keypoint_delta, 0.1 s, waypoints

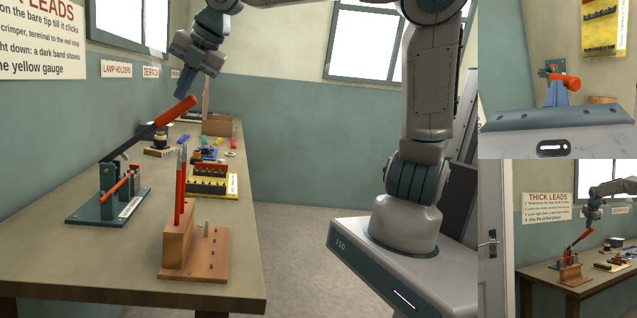R -129 43 689, -40 89 23, 91 41 1, 0. Base. Camera 312, 2 26 97, 100 -10 0

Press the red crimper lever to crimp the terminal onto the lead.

R451461488494496504502500504 B500500500
